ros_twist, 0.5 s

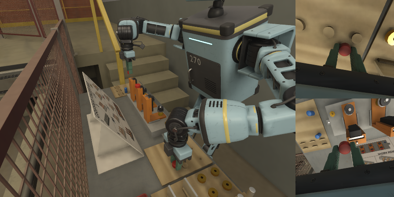R 449 -195 212, 0 0 -100, 0 100 0, 27. L 451 325 14, -1 0 -100, 0 100 0, 27. Base. Camera 683 643 546, -32 -79 -52, -92 40 -4

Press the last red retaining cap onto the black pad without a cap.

right_twist: {linear: {x: 0.008, y: 0.057, z: -0.016}, angular: {x: 0.00, y: 0.00, z: 0.00}}
right_gripper: {position: 0.000}
left_twist: {linear: {x: 0.000, y: 0.000, z: 0.000}, angular: {x: 0.00, y: 0.00, z: 0.00}}
left_gripper: {position: 0.000}
cmd_vel: {linear: {x: 0.000, y: 0.000}, angular: {z: 0.000}}
